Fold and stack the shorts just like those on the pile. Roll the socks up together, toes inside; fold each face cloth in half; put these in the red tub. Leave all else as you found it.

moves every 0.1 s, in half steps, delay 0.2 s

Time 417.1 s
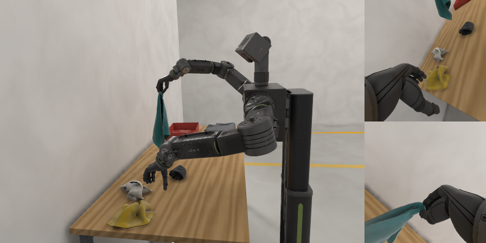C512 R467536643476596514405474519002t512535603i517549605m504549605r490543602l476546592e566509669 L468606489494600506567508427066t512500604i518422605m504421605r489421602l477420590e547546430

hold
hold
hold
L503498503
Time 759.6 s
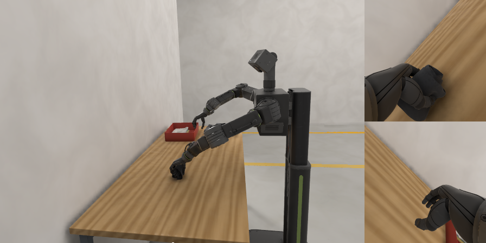C512 R524609713490599502402490516036t512515604i518564605m503563605r489564602l477566592e612552752 L485655624490599504590511459032t513481604i518438605m504433605r489437602l477435591e534579548

L501486499t500501500r500504500
L503480500i500501500
L503476500l500501500e496482498
L503474500t499500500e496482498
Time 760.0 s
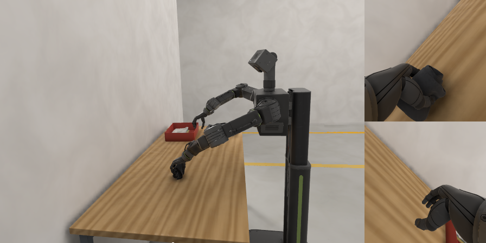C512 R524609713490599502402490516036t512515604i518564605m503563605r489564602l477566592e612552752 L485653624490599504590511459032t513483604i518440605m504437605r489442602l477441591e534578548

L501474499e496480498
L501474499
L501474499
L503474500
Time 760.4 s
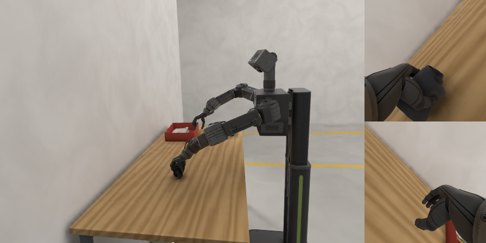C512 R524609713490599502402490516036t512515604i518564605m503563605r489564602l477566592e612552752 L485650624490599504590511459033t513484604i518440605m504437605r489443602l477441591e533575547

L503474500
L503476500t500500501
L501482499
Lt500499500
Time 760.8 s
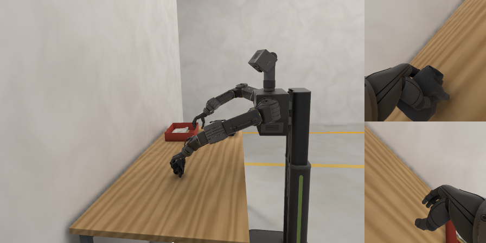C512 R524609713490599502402490516036t512515604i518564605m503563605r489564602l477566592e612552752 L485646624490599504590511459033t513484604i518440605m504437605r489443602l477441591e533573546

Lr500501500l500501500
hold
hold
Lr500501500
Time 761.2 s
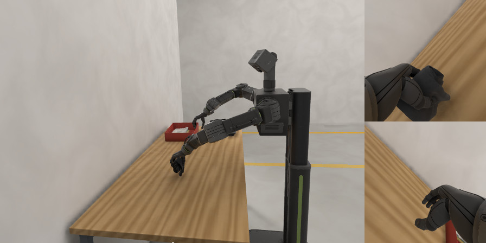C512 R524609713490599502402490516036t512515604i518564605m503563605r489564602l477566592e612552752 L485644624490599504590511459034t513485604i518440605m504437605r489443602l477442591e533573546

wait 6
L501496499
L501492499
L501484501500498500500
L500474503
L498464507500496500500
L497454511501494499500
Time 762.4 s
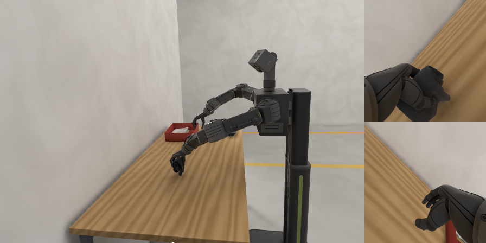C512 R524609713490599502402490516036t512515604i518564605m503563605r489564602l477566592e612552752 L485643624490599504591511459034t513485604i518440605m504437605r489443602l477442591e533572546

L494446514501494499500
L492444518501492499500e489470518
L489442524500492500500e488470525
L487446531500490500500e486470532
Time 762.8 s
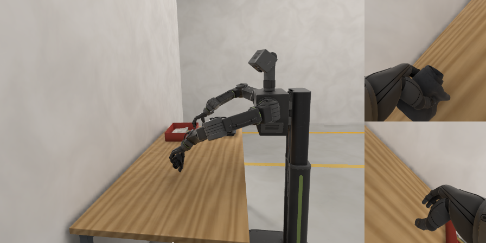C512 R524609713490599502402490516036t512515604i518564605m503563605r489564602l477566592e612552752 L484636626490599504592511462034t513485604i518440605m504437605r489443602l477442591e532569547

L486450535500490500500
L484456539500488500500
L483458543500488500500
L481462547500488500500
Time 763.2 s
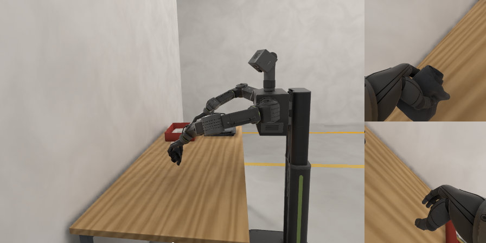C512 R524609713490599502402490516036t512515604i518564605m503563605r489564602l477566592e612552752 L482628631490599504594510467034t513485604i518440605m504437605r489443602l477442591e530564552

L481466550500490500500
L479472552500490500500
L479478552500490500500
L480482549
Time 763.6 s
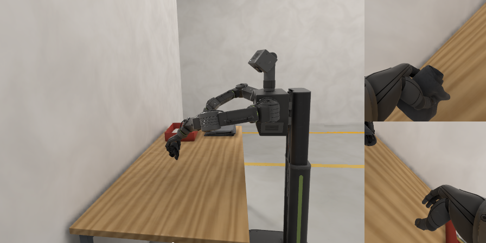C512 R524609713490599502402490516036t512515604i518564605m503563605r489564602l477566592e612552752 L479622638491600503596510472034t513485604i518440605m504437605r489443602l477442591e528563561

L483486543500492503500
L486490535
L490494525501496501500
L495496515
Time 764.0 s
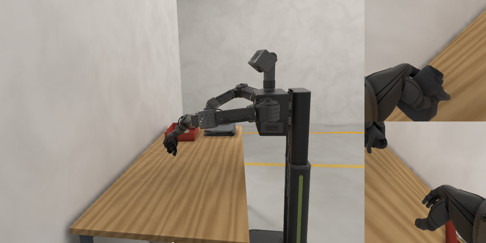C512 R524609713490599502402490516036t512515604i518564605m503563605r489564602l477566592e612552752 L475620646490600502597510477034t513485604i518440605m504437605r489443602l477442591e527563569

hold
hold
hold
hold
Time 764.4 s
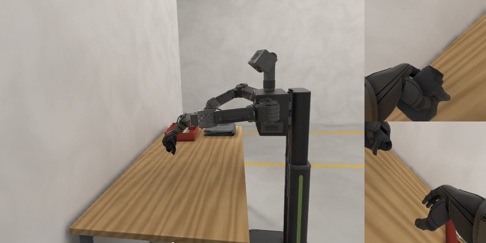C512 R524609713490599502402490516036t512515604i518564605m503563605r489564602l477566592e612552752 L474619649490599503597510478034t513485604i518440605m504437605r489443602l477442591e527563572

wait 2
B500497500
B501492500
B502486500
B502480500
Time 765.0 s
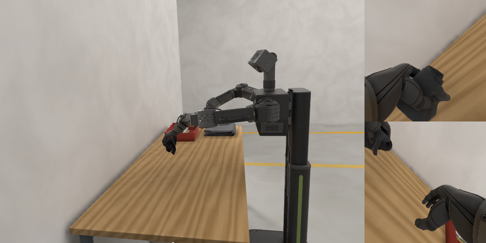C512 R524609714490599502402490516036t512515604i518564605m503563605r489564602l477566592e613552753 L474619650490599503597510478034t513485604i518440605m504437605r489443602l477442591e527563573

B502475500
B503470500
B504465500
B505460501
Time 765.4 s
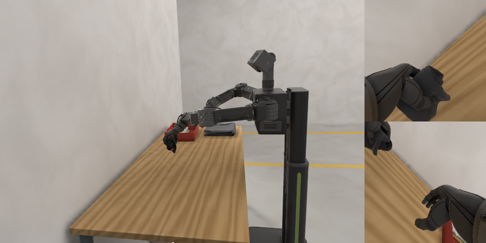C512 R525609724490599502402490516036t512515604i518564605m503563605r489564602l477566592e614552763 L475619660490599503597510478034t513485604i518440605m504437605r489443602l477442591e528563583

B505456501
B505452500
B505448500
B506445501
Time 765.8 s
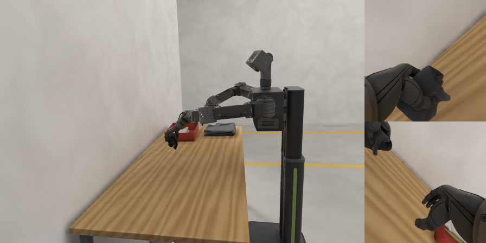C512 R527609743490599502402490516036t512515604i518564605m503563605r489564602l477566592e616552781 L477620678490599503597510478034t513485604i518440605m504437605r489443602l477442591e530563601

B507442501
B507439500
B507436500
B507434500
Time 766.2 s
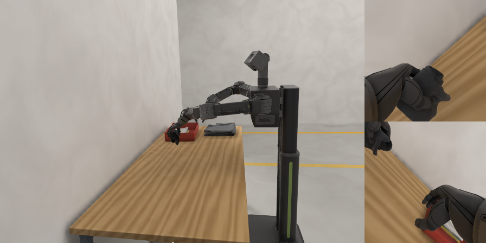C512 R530609767490599502402490516036t512515604i518564605m503563605r489564602l477566592e619552806 L480619703490599503597510478034t513485604i518440605m504437605r489443602l477442591e533563626

B507433501
B507432501
B507431500
B507431500
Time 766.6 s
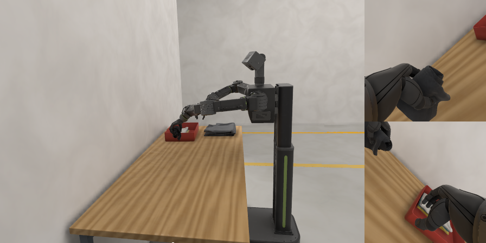C512 R533609796490599502402490516036t512515604i518564605m503563605r489564602l477566592e622552834 L484619731490599503597510479034t513485604i518440605m504437605r489443602l477442591e537563654

B508432501
B508433501
B507434500
B507435500
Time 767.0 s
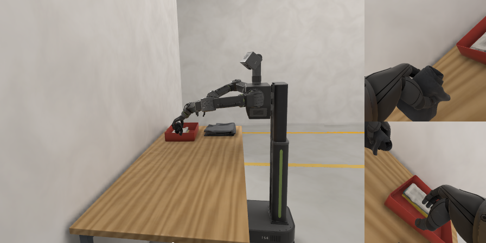C512 R536609825490599502402490516036t512515604i518564605m503563605r489564602l477566592e625552864 L487619760490599503597510479034t513485604i518440605m504437605r489443602l477442591e540563683

B507437501
B506440501
B506443500
B506447500
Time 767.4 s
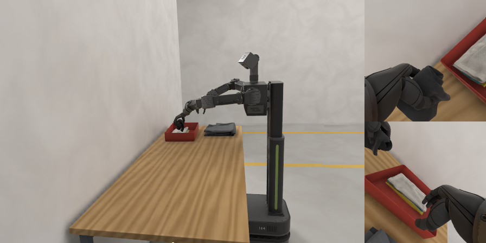C512 R539609852490599502402490515036t512515604i518564605m503563605r489564602l477566592e628552891 L490619787490599503597510479034t513485604i518440605m504437605r489443602l477442591e543563710

B506450500
B505454500
B504458500
B504463501
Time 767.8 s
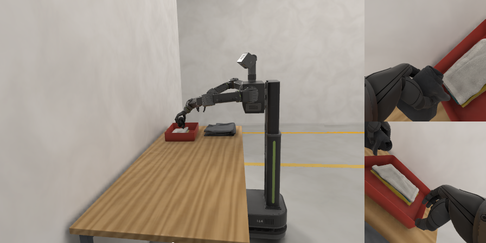C512 R542609873490599502402490515036t512515604i518564605m503563605r489564602l477566592e630552912 L492619809490599503597510479034t513485604i518440605m504437605r489443602l477442591e546563731

B503468501
B503474500
B502479500
B502484500
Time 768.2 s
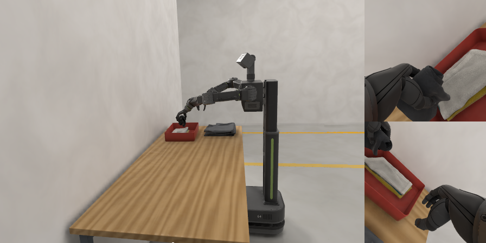C512 R543609887490599502402490515036t512515604i518564605m503563605r489564602l477566592e632552926 L494619823490599503597510479034t513485604i518440605m504437605r489443602l477442591e548563745

B501489500
B501494500
hold
hold
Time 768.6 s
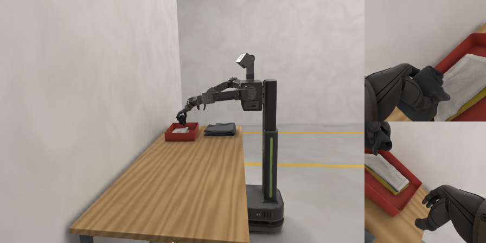C512 R544609892490599502402490515036t512515604i518564605m503563605r489564602l477566592e632552931 L495619828490599503597510479034t513485604i518440605m504437605r489443602l477442591e548563750

hold
hold
hold
Le500512503
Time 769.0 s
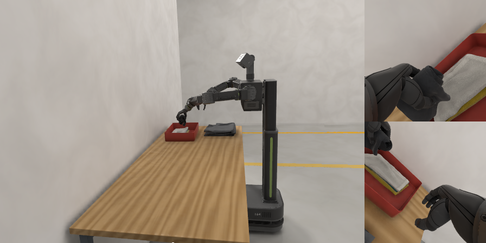C512 R544609892490599502402490515036t512515604i518564605m503563605r489564602l477566592e632552931 L494619827490599503597510479034t513485604i518440605m504437605r489443602l477442591e548563751

Le503540497
Le507570496
Le513590496
Le520604504
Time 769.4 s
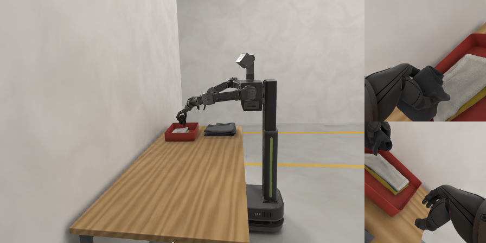C512 R544609892490599502402490515036t512515604i518564605m503563605r489564602l477566592e632552931 L495619828490599503597510479034t513485604i518440605m504437605r489443602l477442591e548567750

L502500496e525604510
Le530604518
Le536600527
Le540596537
